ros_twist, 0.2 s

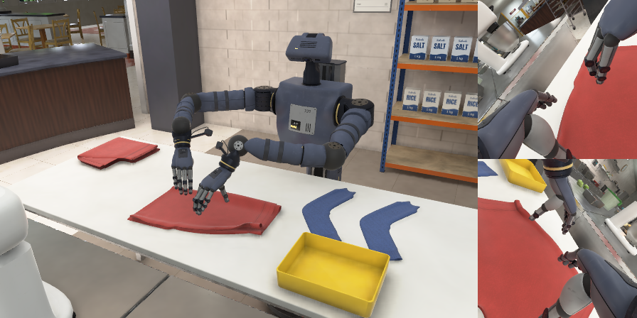R 615 -196 92, 2 0 -100, 73 69 2, 96, tips 15 -12 123, 21 106 124, 4 107 125, -12 107 122, -28 104 102. L 672 -35 86, 2 0 -100, -94 35 -2, 96, tips 15 12 123, 21 -106 124, 4 -106 125, -12 -107 121, -28 -104 102. Base. Camera 1552 787 783, -72 -57 -41, -61 79 -4

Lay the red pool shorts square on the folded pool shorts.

right_twist: {linear: {x: -0.108, y: 0.023, z: -0.001}, angular: {x: 0.01, y: 0.03, z: 0.57}}
right_gripper: {position: 0.096}
right_thumb: {thumb_x: 0.000, thumb_y: 0.000, thumb_z: 0.000}
right_index: {index_x: 0.000, index_y: 0.000, index_z: 0.000}
right_middle: {middle_x: 0.000, middle_y: 0.000, middle_z: 0.000}
right_ring: {ring_x: 0.000, ring_y: 0.000, ring_z: 0.000}
right_little: {little_x: 0.000, little_y: 0.000, little_z: 0.000}
left_twist: {linear: {x: 0.035, y: -0.047, z: 0.011}, angular: {x: 0.01, y: 0.02, z: -0.44}}
left_gripper: {position: 0.096}
left_thumb: {thumb_x: 0.000, thumb_y: 0.000, thumb_z: 0.000}
left_index: {index_x: 0.000, index_y: 0.000, index_z: 0.000}
left_middle: {middle_x: 0.000, middle_y: 0.000, middle_z: 0.000}
left_ring: {ring_x: 0.000, ring_y: 0.000, ring_z: 0.000}
left_little: {little_x: 0.000, little_y: 0.000, little_z: 0.000}
cmd_vel: {linear: {x: 0.000, y: 0.000}, angular: {z: 0.00}}
